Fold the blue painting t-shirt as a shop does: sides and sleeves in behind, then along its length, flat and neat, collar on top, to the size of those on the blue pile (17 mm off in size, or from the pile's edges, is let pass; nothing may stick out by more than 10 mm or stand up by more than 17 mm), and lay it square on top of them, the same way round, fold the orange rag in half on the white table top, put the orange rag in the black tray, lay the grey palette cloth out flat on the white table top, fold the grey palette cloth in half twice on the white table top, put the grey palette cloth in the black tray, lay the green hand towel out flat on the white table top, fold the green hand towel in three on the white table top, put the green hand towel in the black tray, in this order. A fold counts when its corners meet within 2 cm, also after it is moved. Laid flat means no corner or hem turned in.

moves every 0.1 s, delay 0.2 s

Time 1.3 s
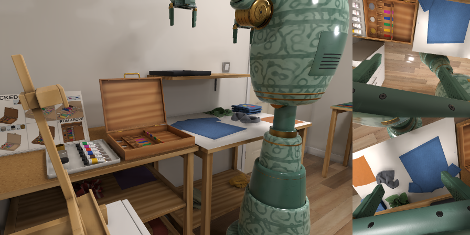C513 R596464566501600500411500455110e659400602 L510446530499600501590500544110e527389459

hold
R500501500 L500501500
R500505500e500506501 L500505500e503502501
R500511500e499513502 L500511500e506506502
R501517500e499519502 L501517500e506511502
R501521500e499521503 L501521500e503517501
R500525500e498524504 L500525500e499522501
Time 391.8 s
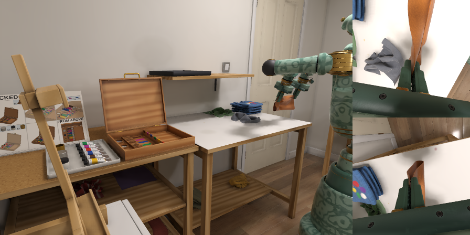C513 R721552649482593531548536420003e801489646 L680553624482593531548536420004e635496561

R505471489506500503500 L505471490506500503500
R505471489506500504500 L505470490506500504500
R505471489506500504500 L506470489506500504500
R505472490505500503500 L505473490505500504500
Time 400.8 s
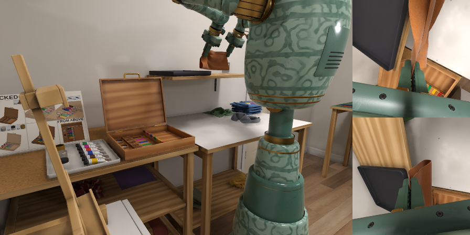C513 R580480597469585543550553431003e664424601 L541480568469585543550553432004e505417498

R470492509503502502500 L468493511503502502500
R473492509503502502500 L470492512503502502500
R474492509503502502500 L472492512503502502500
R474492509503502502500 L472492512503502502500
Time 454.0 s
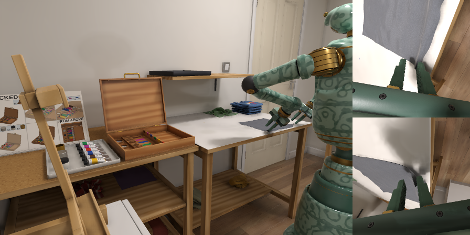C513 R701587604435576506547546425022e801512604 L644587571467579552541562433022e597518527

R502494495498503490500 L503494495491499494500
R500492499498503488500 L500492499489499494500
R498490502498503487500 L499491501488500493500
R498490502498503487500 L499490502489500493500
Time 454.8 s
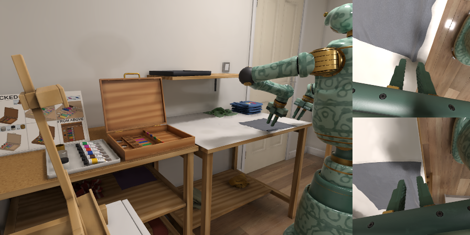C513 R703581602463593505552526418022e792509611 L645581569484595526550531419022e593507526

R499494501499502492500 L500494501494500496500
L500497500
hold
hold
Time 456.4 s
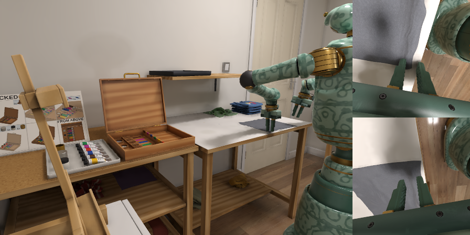C513 R702578603477597505552517416022e784506615 L646592568503600495552494415022e594511526

L501501496
L501500496500500500500
L501494496503500500500
L500486497507500501500
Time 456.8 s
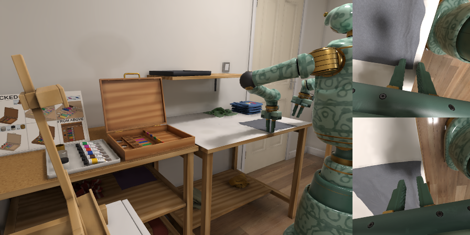C513 R702578603477597505552517416022e784506615 L647593568503600496553495415022e594512526

L500481499509500501500
L500481499509500501500
L500482499510500501500
L499483499509500501500
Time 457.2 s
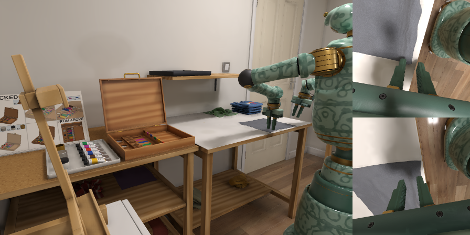C513 R702578603477597505552517416022e784506615 L647587567501600506553504415022e591510523

L500489499505500501500
hold
hold
hold
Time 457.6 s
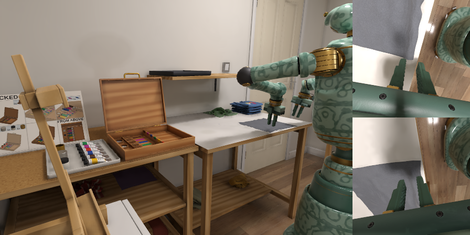C513 R702578603477597505552517416022e784506615 L646582566500599516552514416022e588507520

hold
hold
R503502497506497502540 L502500497505503503540
R506505493511495503540e506504497 L503500495510507507540
R507505491513494504540 L504500494512508508540
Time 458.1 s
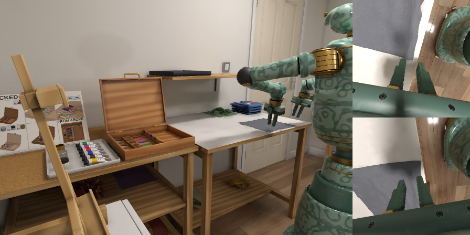C513 R702578603476597506553518417022e784506615 L646582567499599517552515416022e589507520

R506504492514493504540 L504500494512508508520
R506504493514493504540 L504499494512508508500
R507504492514493504522 L504499494512508508500e503508501
R507504492513494503500 L504499494512507508500
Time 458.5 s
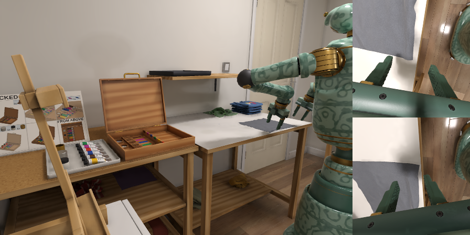C513 R705580600469592522559537428061e787509613 L648582564491594534539535415071e589510519

R506504493513494504500 L504500496512507508500
R502508497512494507500 L502506500513507506500
R499512501510494510500 L499512503514506504500
R497514504509494511500 L497514504514506503500
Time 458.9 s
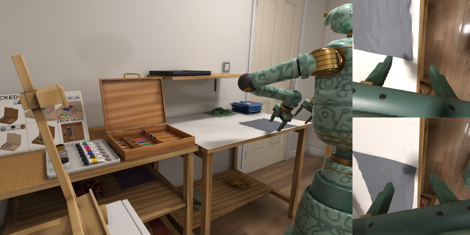C513 R708582597460584536562554442070e790514610 L650582562485584552525554419071e590514519

R497514505510494512500 L497514505514506503500
R497513504510494512500 L497514505514506503500
R498514504509494511500 L497514505515506503500e500518482
R498514504509494511500 L498513505515506503500e501521478
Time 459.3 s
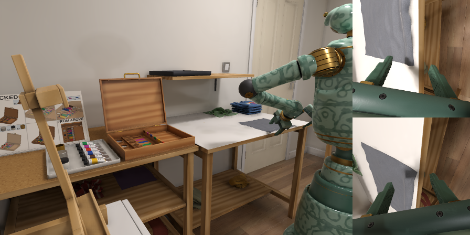C513 R706588598444571543555570456070e795519606 L648588564486571569515570430071e590522514

R498513503509494511500 L498513503514505502500e502519479
R499511501506496507500 L498511502509504501500e502514485
R500509500 L500508501e501509491
R499508501 L500507501e502507494
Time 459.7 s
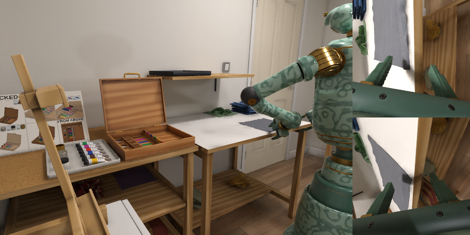C513 R705594600431556546547583470070e797523602 L647594566489555583507583445071e591529506

R499507501 L499507501e503506495
R500507500 L499508500
R500508500 L500508500
R500509501 L500508500
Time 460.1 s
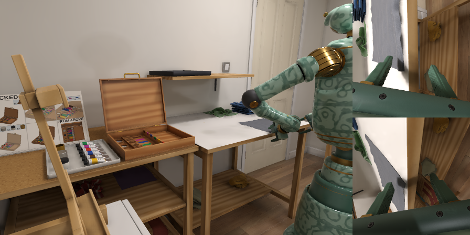C513 R705598600430555546546584470070e796525602 L647598567490554583506584446071e592533503

R500508500 L500507501
R500504500 L500504500
hold
hold
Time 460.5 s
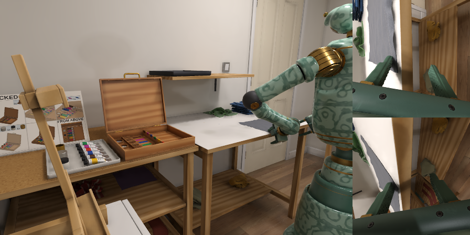C513 R705601600430554546546584471070e795527602 L647601567490554584506584446071e593534503

hold
R500501499 L500501499
hold
R501501498 L501501497
R502501497 L502501496
R502501496 L503501495
R503501495e499499501 L503501494
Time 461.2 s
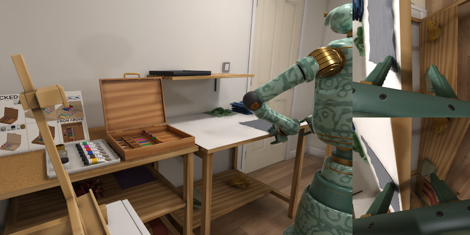C513 R705601600430554546545584470071e795527601 L647601567490554584506584447072e593535503

R503501495 L503501494
R503501496 L503501494
R502501496 L503501494
R502501496 L503501495
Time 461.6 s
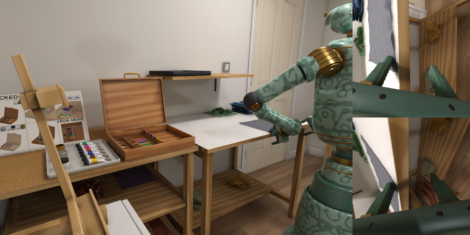C513 R706601599430554546545584471071e795527601 L648601565490554584507584447072e593535502

R502501496 L502501496
L502501497499500500500
hold
hold
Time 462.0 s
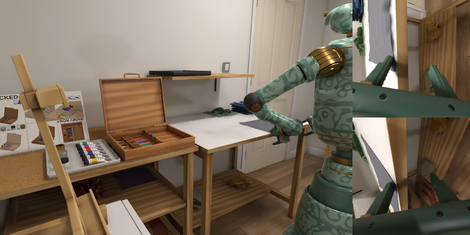C513 R706601598430554546545584471071e795527601 L649601564490554584507584447072e593536501

R500497501 L499498501
R498494504 L497495505
R494495510 L494495510
R491498513 L491498514e497491509
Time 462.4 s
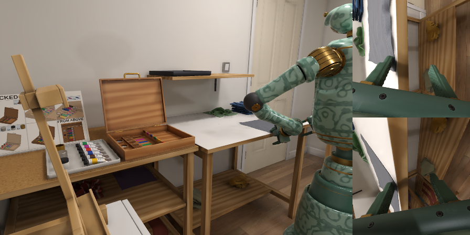C513 R706601598430555546546584470070e795527601 L648601564490554583507584446071e593536501

R490499515 L490500516
R492500514 L491500515
R495503509 L494502509
R498506503 L498505503
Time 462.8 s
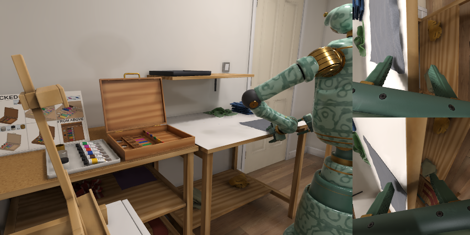C513 R703600604430555546546584470070e794526603 L645600570490554583507584446071e592533504

R501504498 L501504499
R503501496 L503501496
R503501495 L504501495
R503501495 L504501493
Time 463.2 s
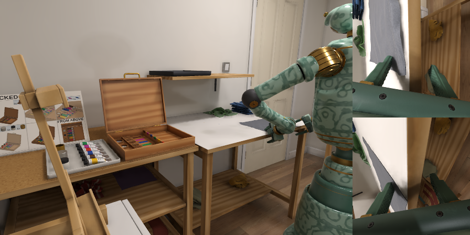C513 R702601605430554546546584471070e793527603 L644601572490554584506584446071e592532505

R504501494 L504501493
R504501494 L504501493
R504501494 L504501493
R504501493 L504501493
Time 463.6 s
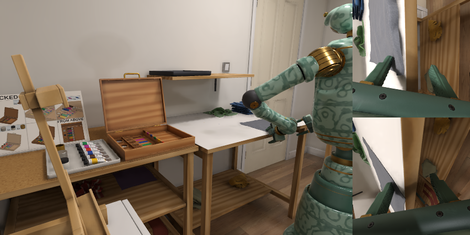C513 R703601604430554546546584471071e793527603 L645601570490554584506584446071e592533504

R504501493e500499501 L504501493
R504501494 L504501493
R504501494 L504501493e501501501
R504501494 L504501493
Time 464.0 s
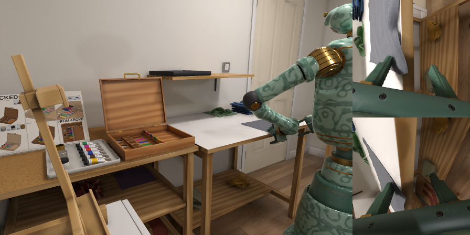C513 R704601602430554546546584471071e794527602 L646601568490554584506584446071e593535503

R504501494 L504501493
R504501494 L504501493
R504501494 L504501493
R504501494 L504501493
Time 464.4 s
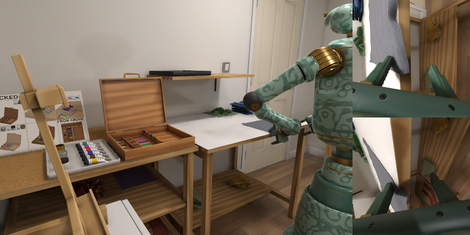C513 R705601600430554546546584471071e794527602 L648601566490554584507584446071e593535502

R504501493 L504501493
R504501493 L504501493
R504501494 L504501493
R504501494 L504501493
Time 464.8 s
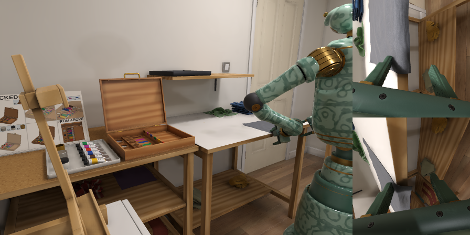C513 R706601598430554546546584471071e795528601 L649601564490554584507584446071e594536501

hold
hold
hold
hold
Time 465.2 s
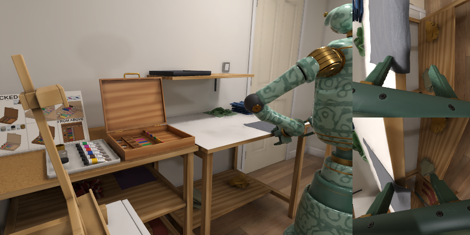C513 R707601596430554546546584471071e796528600 L650601562490554584507584447071e594537500

hold
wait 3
R501501500 L500501500
R499501502 L499501502
R498501504 L497501503
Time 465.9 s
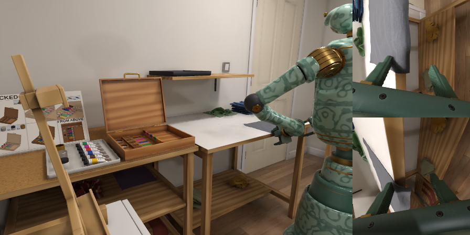C513 R707601596430554546546584471071e796528600 L650601562490554584507584447071e594537500

R498501505 L496501505
R497501506 L496501505
R497501506 L497501505
R497501506 L497501505
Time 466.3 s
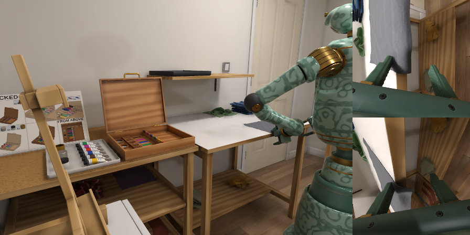C513 R707601597430554546546584471070e796528601 L649601563490554584506584446071e594537501

R497501506499500500500 L496501505
R497501506 L496501505
R497501506 L496501505
R497501505 L496501506e500496506
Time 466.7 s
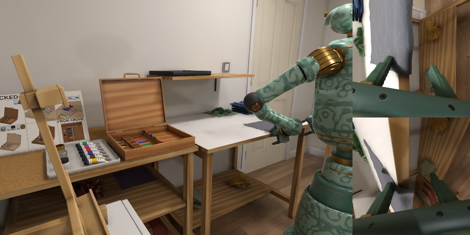C513 R705601599429554546545584471070e795527601 L648601565490554584506584446071e593536501

R497501505 L496501505
R498501504 L498501503
L499501501
hold
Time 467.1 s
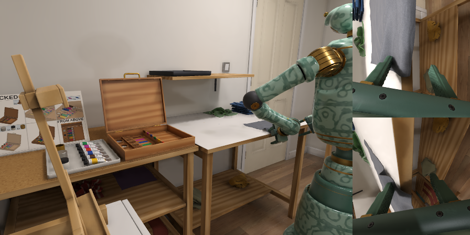C513 R704601601429554546545584470070e794527602 L647601567490554584506584446071e593534503

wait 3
R500501500 L500501499
R501501499 L501501497
L502501496
R501500498 L503501496
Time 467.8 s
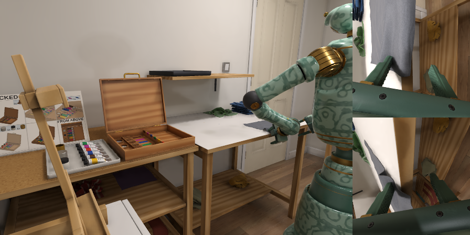C513 R704601601429554546545584470070e794527602 L647601567490554584506584446071e593534503

R498498496 L506498498
R495495495 L508495502
R492492495 L508493505
R492491496 L507492506
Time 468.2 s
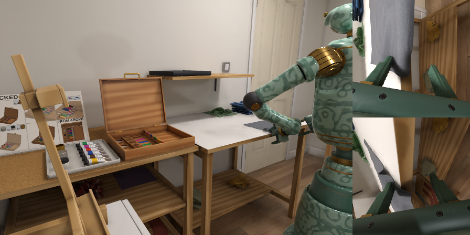C513 R704601600430555546546584470070e794527602 L649600566490554583507584446071e593535503

R495490498e497497504 L504491504
R498488499 L501489502
R499488500 L499488501
R499489501 L499488501e497494502
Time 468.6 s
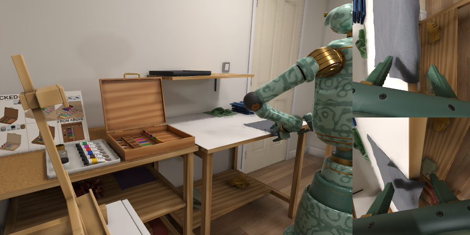C513 R701597599430555546546584470070e793527603 L651597568490555583507584446071e594536504

R500493501 L500493500
hold
hold
hold
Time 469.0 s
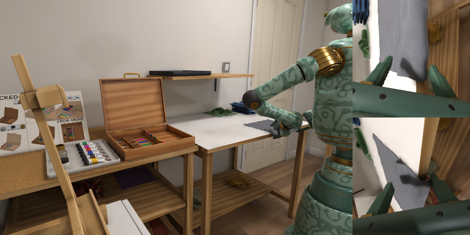C513 R701593599430555546546584470070e794525603 L651593569490555583507584446071e593533505

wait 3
R500498499 L498498500
R501497499 L497496500
R501496498 L498495499
R501496497 L501496497
R501496497 L502496496
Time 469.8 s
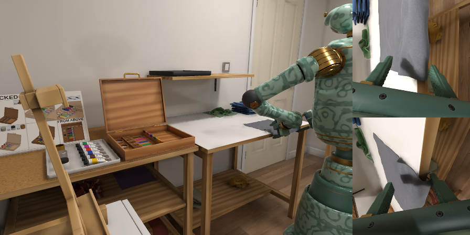C513 R701593599430555546546584470070e794525603 L650593569490555583507584446071e592533504

R502495497 L503496495
R502495498 L502496496
R501495499 L502495497
R500494499 L502495497
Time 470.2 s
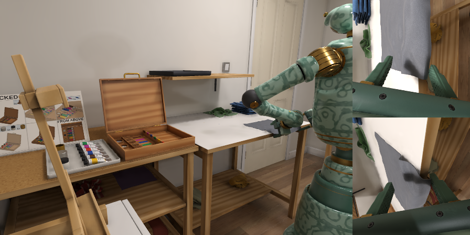C513 R701591598430555545546584470070e795524603 L651591567490554583506584446071e592533503

R500493499 L502495497
R500493500 L501494498
R500493500 L501493499
R500493501 L501492500
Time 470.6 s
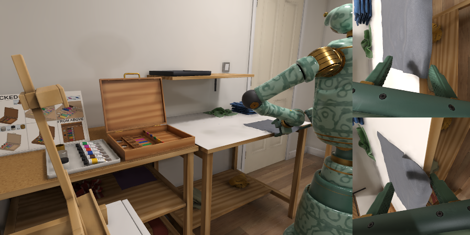C513 R702589598430555546546584470070e796523603 L651589566490555583507584446071e592533502

R499494501 L500493500
R499496502 L499494501
R498496502 L498495502e498495504
R498497503 L498496503
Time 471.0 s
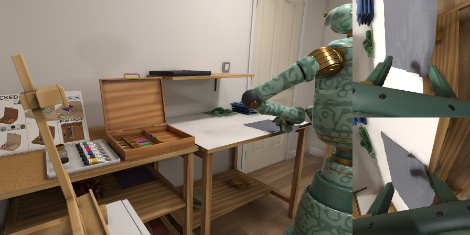C513 R702586598430555546546584470070e797522603 L652586566490555583506584446071e591532502

R498498503 L498497504
R499499503 L498499504
R498500503 L497500504
R498501503 L497501505
